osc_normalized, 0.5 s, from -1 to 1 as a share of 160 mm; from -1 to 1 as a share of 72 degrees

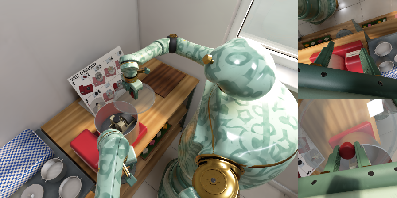R 439 -131 273, -2 -1 -100, -87 49 1, 31. L 325 241 311, 0 1 -100, 75 66 1, 58. Base. Camera 165 386 968, 21 -58 -78, -94 -34 0

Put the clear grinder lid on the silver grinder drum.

[0.237, 0.629, -0.019, 0.000, -0.006, 0.090, 0.62, 0.000, 0.000, 0.000, 0.000, 0.000, 0.000, -0.05, 0.000, 0.000, 0.000]
